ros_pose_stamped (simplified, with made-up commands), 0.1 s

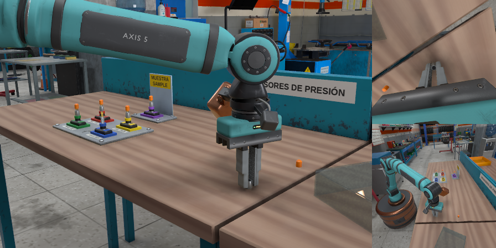R 896 -303 18, 0 0 -100, -100 -5 0, 12. Camera 543 -873 296, 36 90 -25, 92 -38 -2
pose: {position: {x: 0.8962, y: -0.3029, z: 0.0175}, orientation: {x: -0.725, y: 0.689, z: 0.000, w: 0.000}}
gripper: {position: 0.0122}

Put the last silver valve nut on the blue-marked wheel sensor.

pose: {position: {x: 0.8955, y: -0.3002, z: 0.0268}, orientation: {x: -0.726, y: 0.688, z: 0.001, w: 0.000}}
gripper: {position: 0.0000}
